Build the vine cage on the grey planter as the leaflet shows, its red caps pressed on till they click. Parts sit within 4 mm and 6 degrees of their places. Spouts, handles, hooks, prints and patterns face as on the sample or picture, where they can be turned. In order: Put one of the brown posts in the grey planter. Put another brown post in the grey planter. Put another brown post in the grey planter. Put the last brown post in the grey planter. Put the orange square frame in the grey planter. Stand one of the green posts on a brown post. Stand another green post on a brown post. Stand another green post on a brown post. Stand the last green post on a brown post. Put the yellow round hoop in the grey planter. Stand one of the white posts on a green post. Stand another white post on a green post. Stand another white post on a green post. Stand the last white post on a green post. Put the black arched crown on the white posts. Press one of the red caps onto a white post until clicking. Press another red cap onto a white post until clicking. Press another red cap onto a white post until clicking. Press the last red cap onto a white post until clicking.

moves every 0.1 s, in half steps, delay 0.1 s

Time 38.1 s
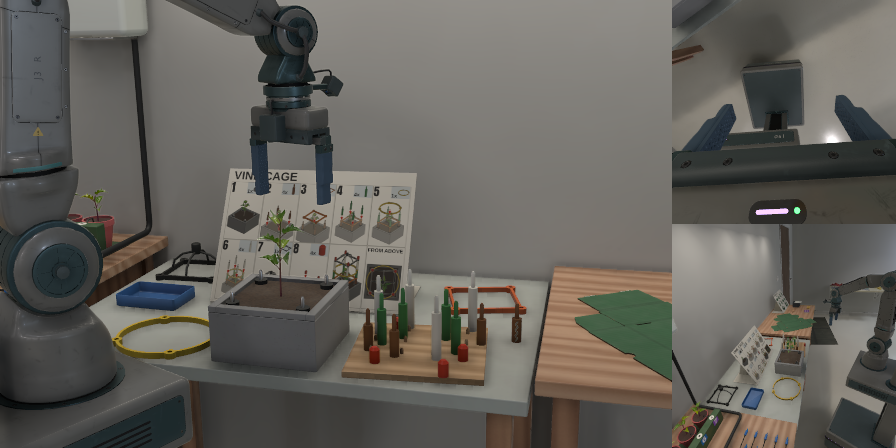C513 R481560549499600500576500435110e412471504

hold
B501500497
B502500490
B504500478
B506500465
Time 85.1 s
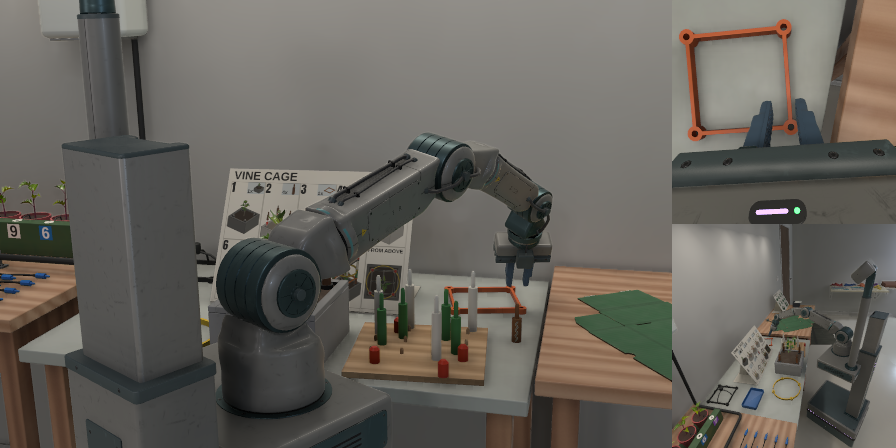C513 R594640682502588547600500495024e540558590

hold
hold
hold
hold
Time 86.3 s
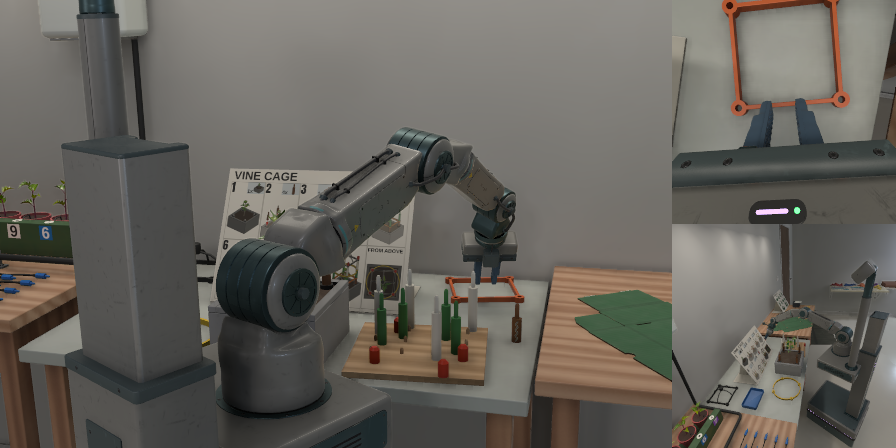C513 R575640693503588548600500495024e531554597

R439506533
R463510518
R485506507
R495502504
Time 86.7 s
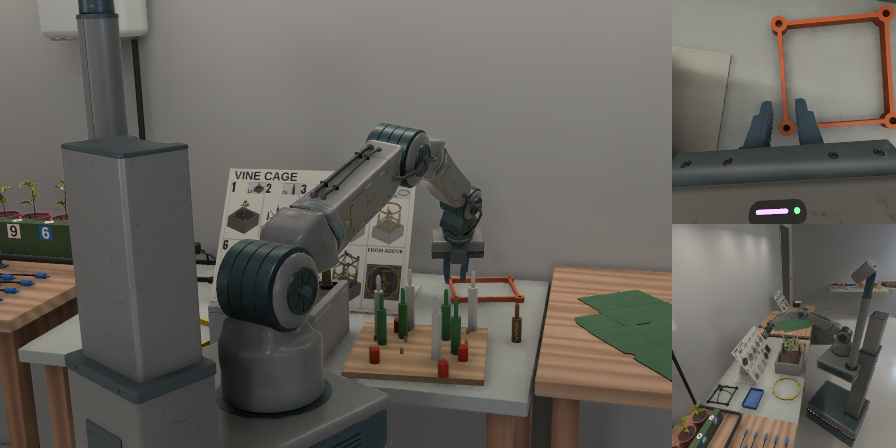C513 R562641701502588548600500496024e524553601

hold
hold
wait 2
R502512501
R502524504
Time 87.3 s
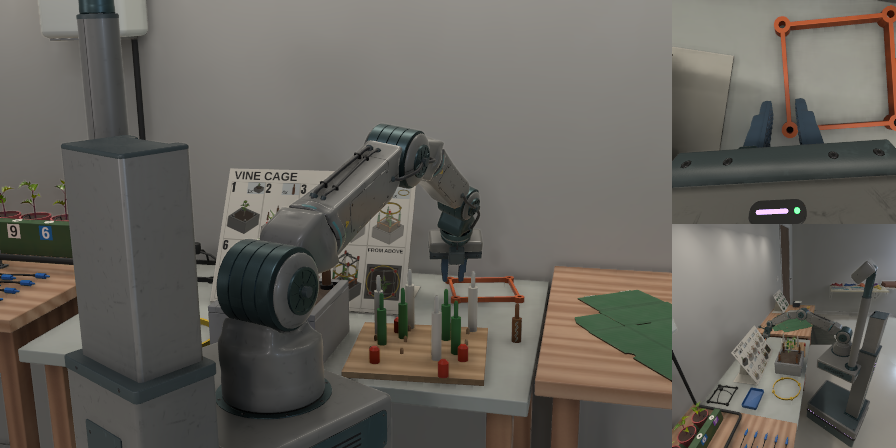C513 R561641701502588548600500496024e523554602

R504534505
R502534504
R502532501
R500526500
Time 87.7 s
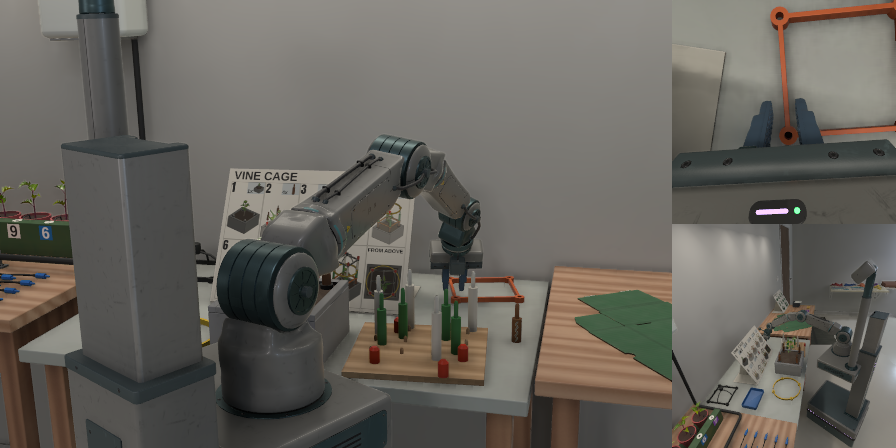C513 R562648702502588548600500496024e524558603

R500518500
R500510500
hold
hold
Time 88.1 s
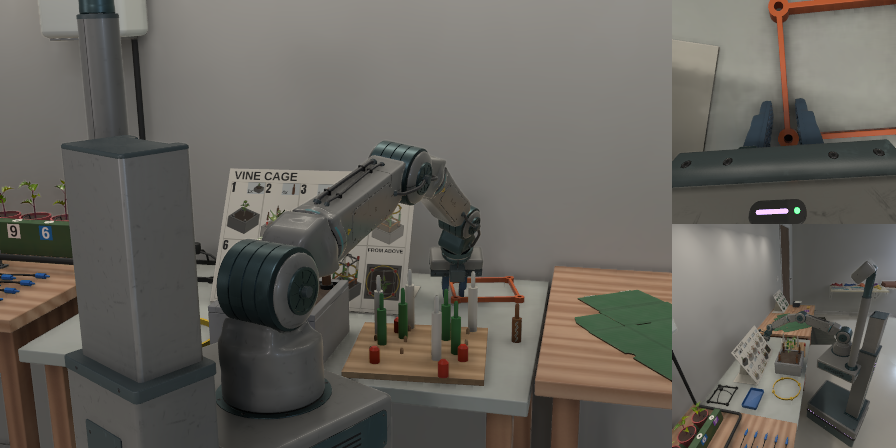C513 R562652702502588548600500496024e525561604

R501498498502500501476
hold
R500500500500500500500
hold
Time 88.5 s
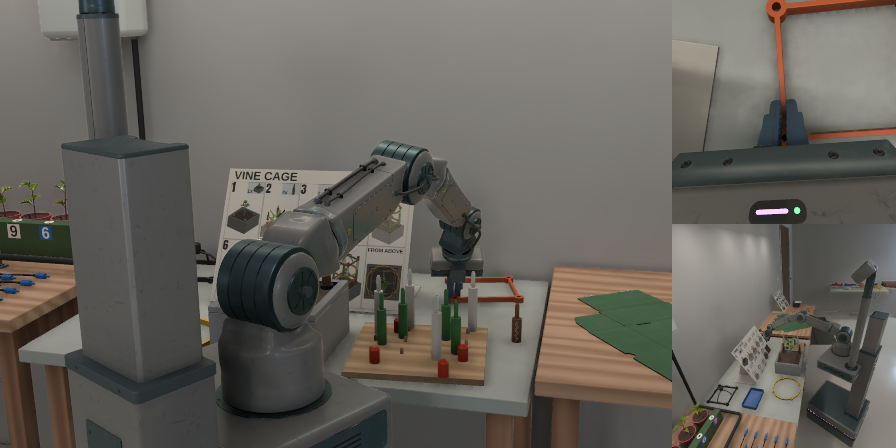C513 R562651702502588548600500496005e525561603

hold
R501500498
hold
hold
R500484500e489488502
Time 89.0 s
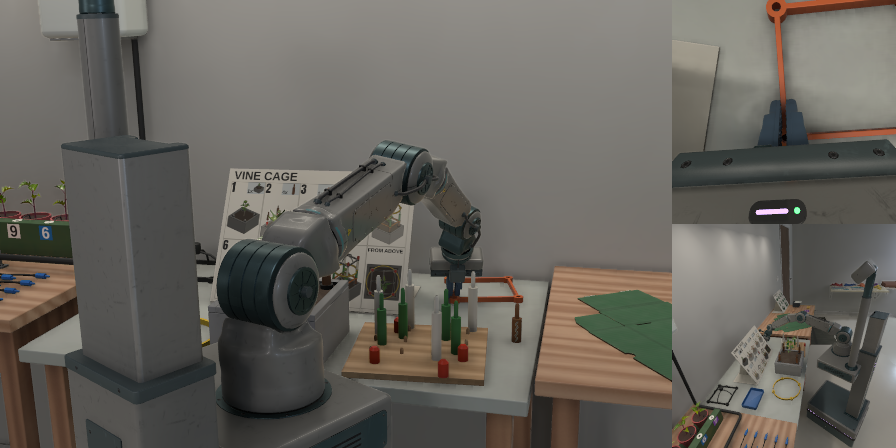C513 R562651702502588548600500496005e525561603

R499464497
R493438488
R489422470
R477408448500502500500
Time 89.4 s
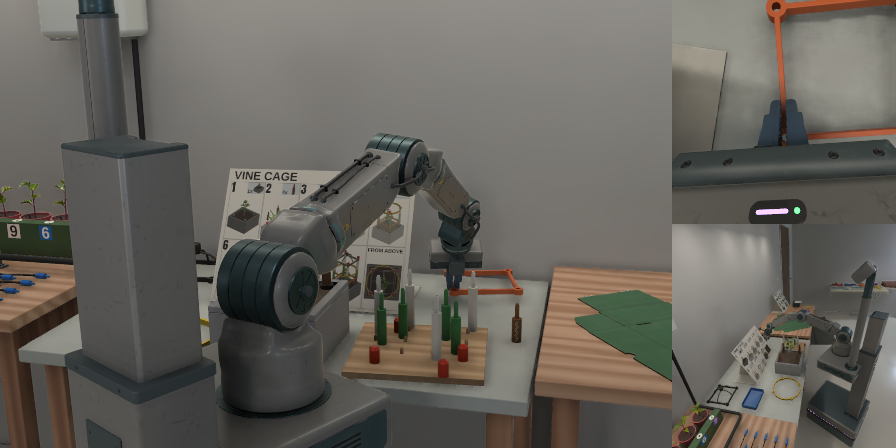C513 R561645701502588548600500496005e523556603

R465402427500504500500
R454402415500506500500
R449404412500506500500
R442408414499506502500
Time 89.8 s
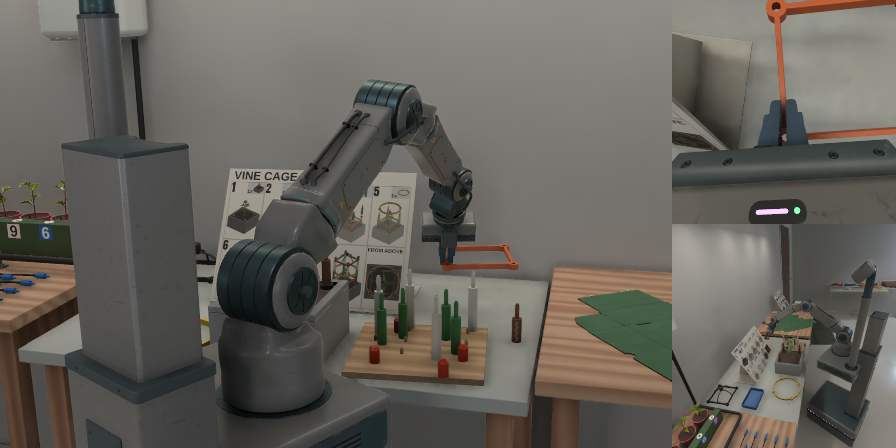C513 R555626688504587549600500493005e519531591

R438408417497506501500
R433408418497506501500
R429408420500506500500
R424410424500506500500
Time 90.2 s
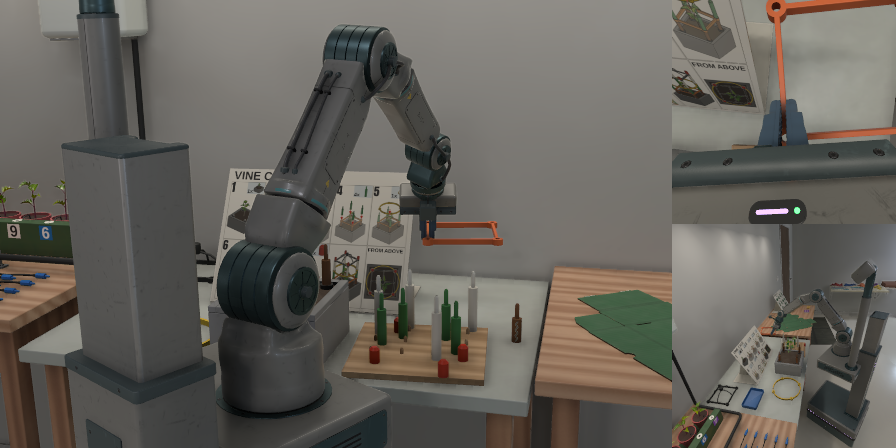C513 R543607671506588548599500488005e507510576

R421412427500506500500
R416414431497506501500
R413414433497506501500
R406416438500508500500
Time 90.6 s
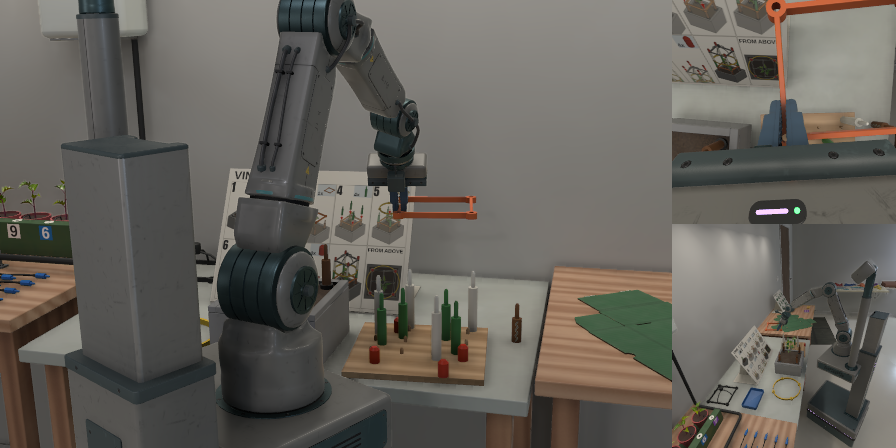C513 R527590656508588548599500484005e491496558

R404418442500508500500
R399420446500506500500
R396422451499506502500
R391426454500506500500
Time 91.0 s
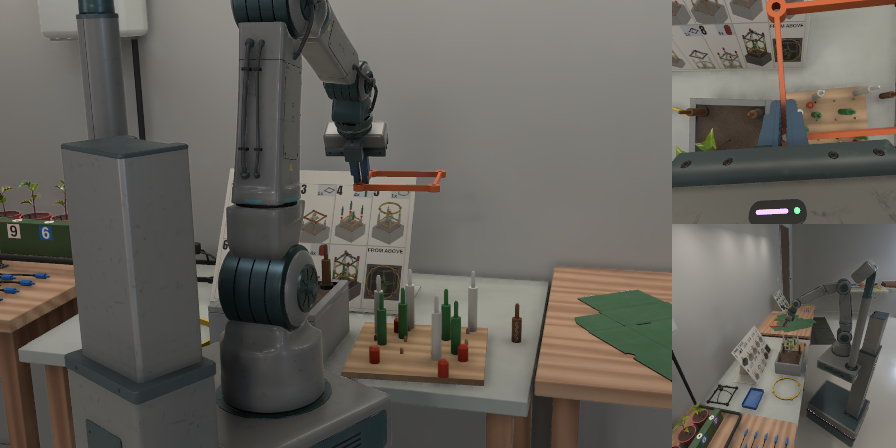C513 R508573644510587547598500479005e478490538

R386430458500506500500
R380436466500506500500
R375444473499506502500
R369460479499506502500
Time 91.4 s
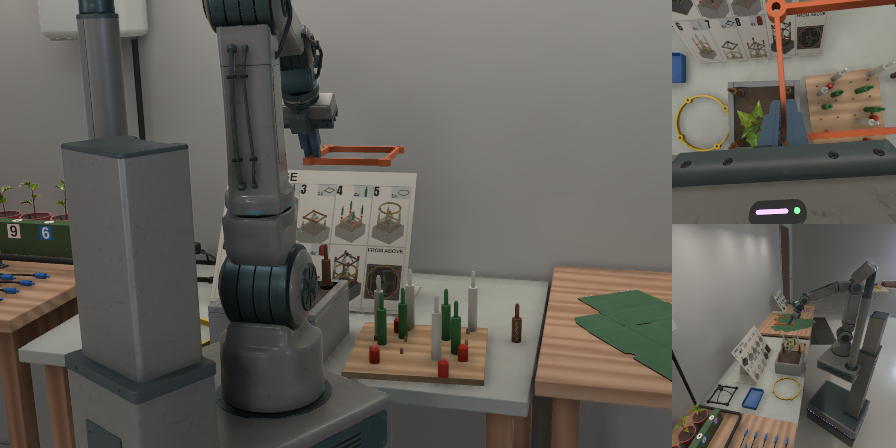C513 R485559636513587547597500474005e471489523

R368476485500506500500
R382506492500504500500
R401538500500504500500
R437576503
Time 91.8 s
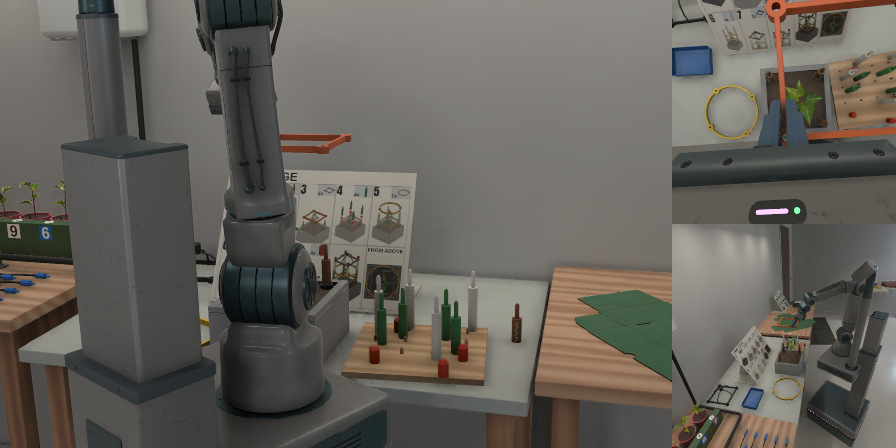C513 R459554633515588546595500470005e468489521

R466604504
R489624502
R497630501
R500620500
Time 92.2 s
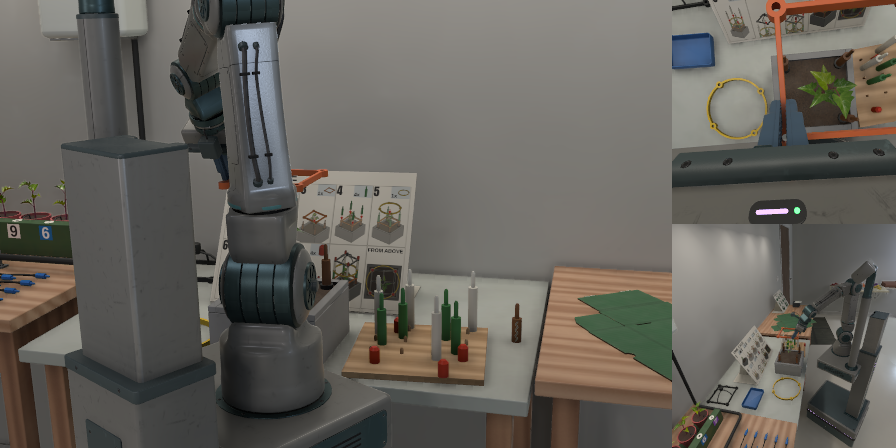C513 R450573634515588546595500469005e469489530

R500604500
R500582500
R501564498
R501536498
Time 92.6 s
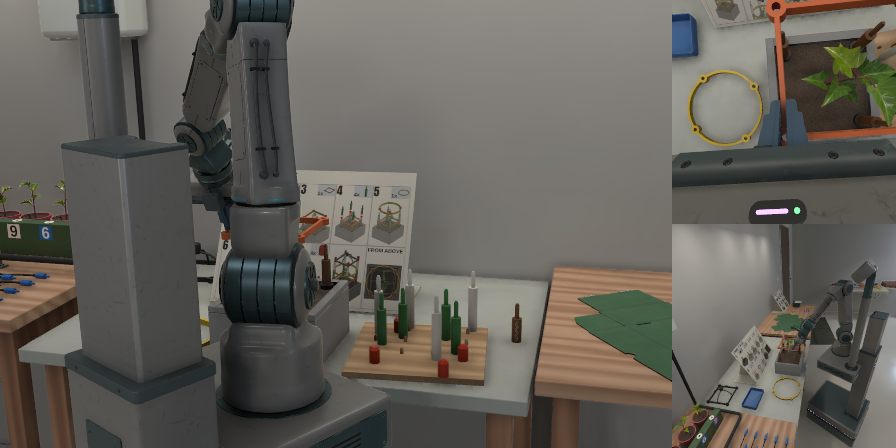C513 R450595634515588546595500469005e471490543

hold
R500500500500500500500
hold
hold
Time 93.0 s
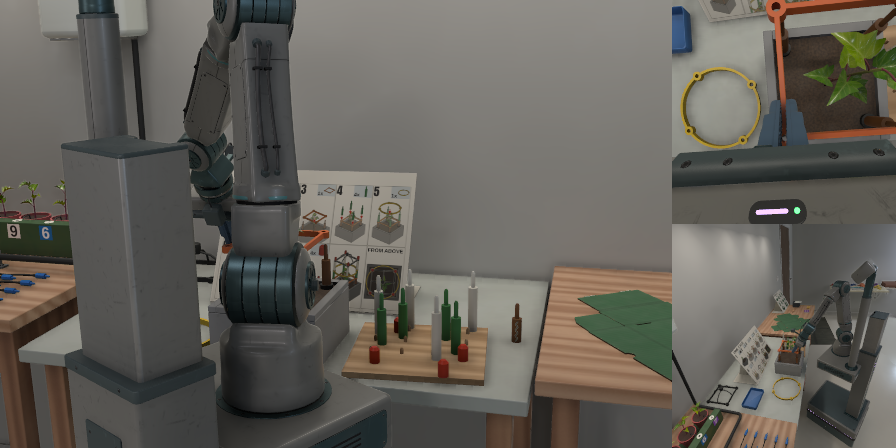C513 R450600633515588546595500469005e472491547

hold
R501498498
R503498499
hold
hold
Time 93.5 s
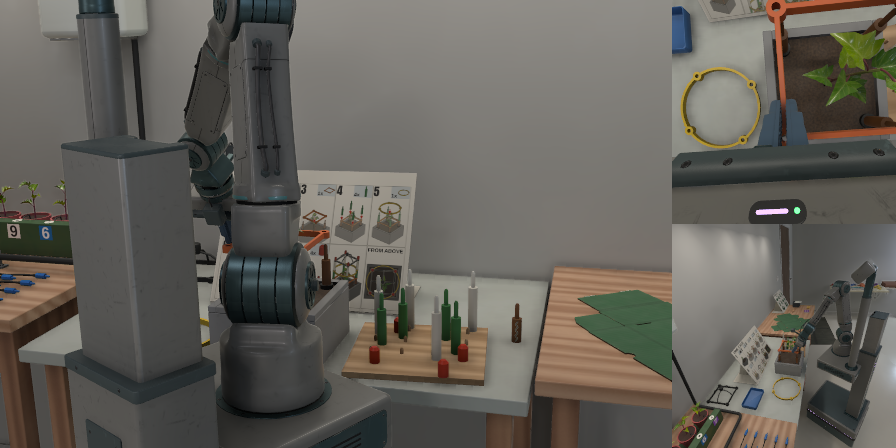C513 R450600633515588546595500469005e472491547

hold
R501506498
R503512499
R503518499501500498500
R503520499
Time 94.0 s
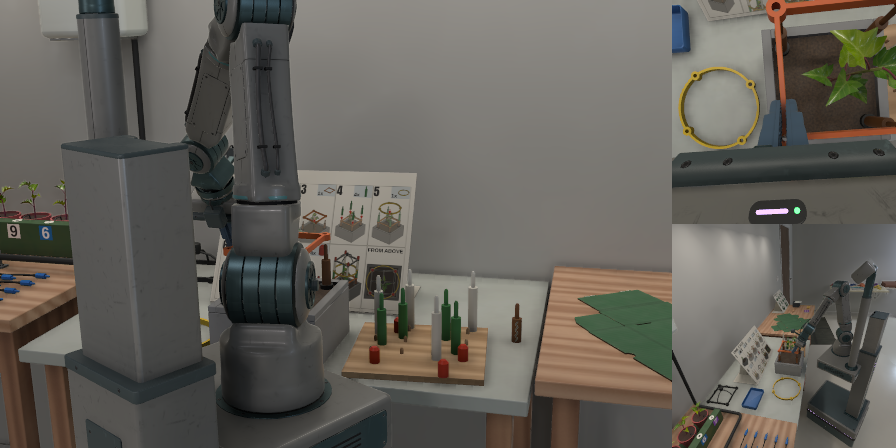C513 R451601633515588546595500469005e472491547

R501522498
R500524500
R500526500
R500528500
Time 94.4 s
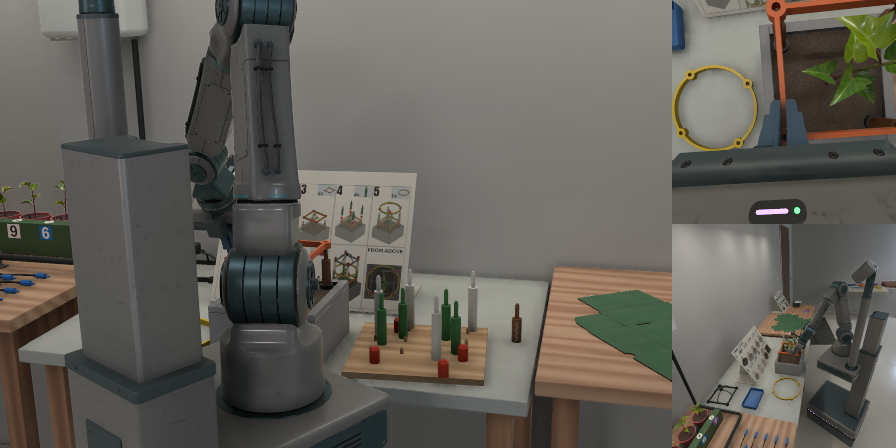C513 R451605633515587546595500469005e472492551

R500524500
R500520500
R500512500
R501506498
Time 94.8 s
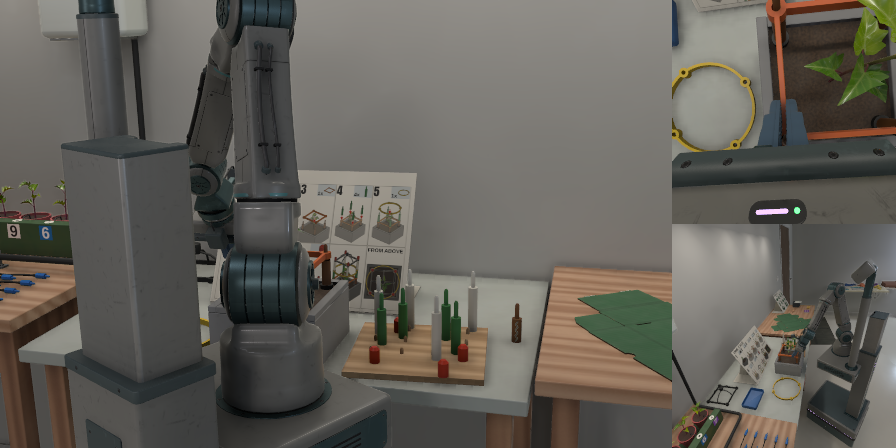C513 R451611633515587546595499469005e472493556

R501502498
hold
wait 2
R500502500500500500519
hold
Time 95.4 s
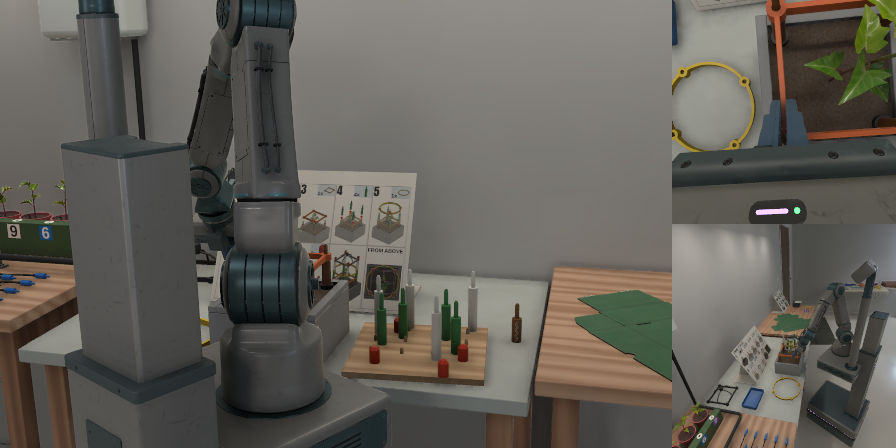C513 R451611633515587546595500469005e471494556

hold
hold
R500496500
R500478500
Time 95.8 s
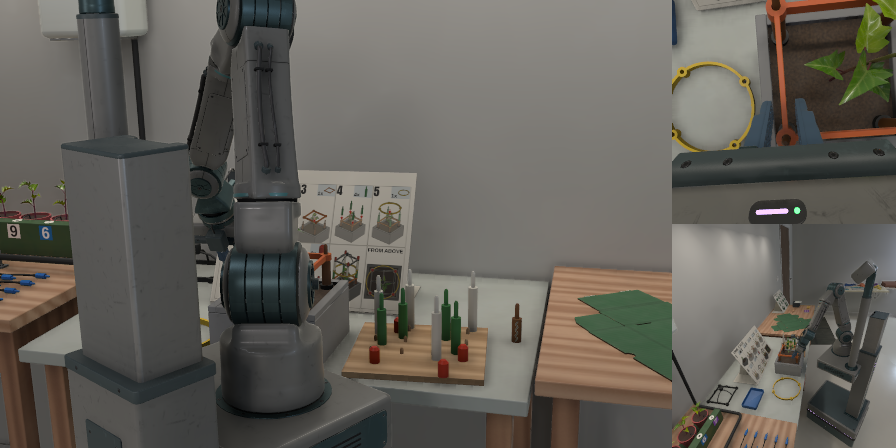C513 R451612633515587546595500469024e471494556

R500456500
R501432498
R500416500
R500396500
